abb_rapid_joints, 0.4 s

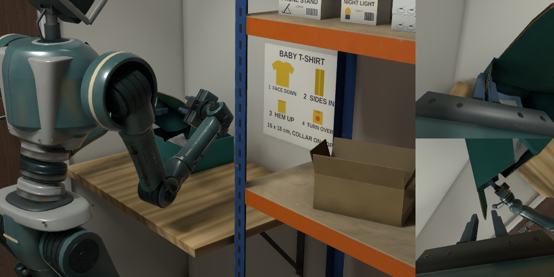R joints 20 -6 -4 100 69 -73 70, 511 18 244, 33 94 -8, -59 14 -80, 30. L joints 12 8 0 92 40 -18 -26, 633 241 159, 99 -16 -3, -16 -98 7, 3. Torso joints 436. Base. Camera -862 -1271 754, 71 63 -31, 66 -76 -1
T_ROB_R: MoveAbsJ [19.7,-6.3,-3.8,99.9,69.0,-73.2,70.0], vmax, fine, tool0;
T_ROB_R: g_MoveTo 30.0;
T_ROB_L: MoveAbsJ [11.7,8.4,-0.1,91.7,39.8,-17.7,-26.3], vmax, fine, tool0;
T_ROB_L: g_MoveTo 3.2;
Set_torso [436.4];
Set_base [0.0,0.0,0.0];

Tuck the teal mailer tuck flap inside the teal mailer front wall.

T_ROB_R: MoveAbsJ [21.5,-8.1,-5.1,96.2,69.0,-72.0,68.8], vmax, fine, tool0;
T_ROB_L: MoveAbsJ [11.7,8.3,0.0,91.7,39.7,-17.7,-26.3], vmax, fine, tool0;
T_ROB_L: g_MoveTo 6.0;
Set_base [0.2,-0.2,0.0];
